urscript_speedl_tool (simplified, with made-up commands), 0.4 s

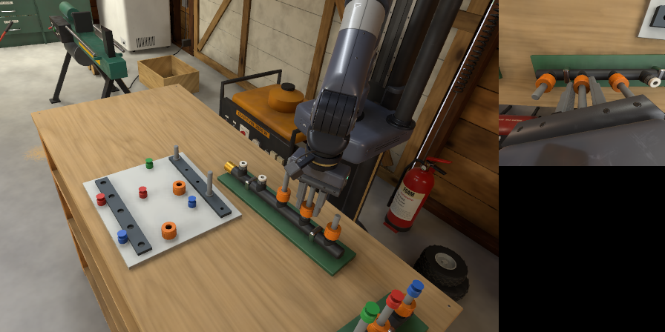R 175 494 530, 0 100 1, -85 0 52, 29. Base. Camera 577, 6 60 80, 100 -10 0

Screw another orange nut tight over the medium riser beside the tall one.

speedl(in_tool([-0.002, 0.001, 0.007, 0.00, 0.00, 0.50]), a=5)
rq_move(254)
set_base([0.000, 0.000, 0.000])
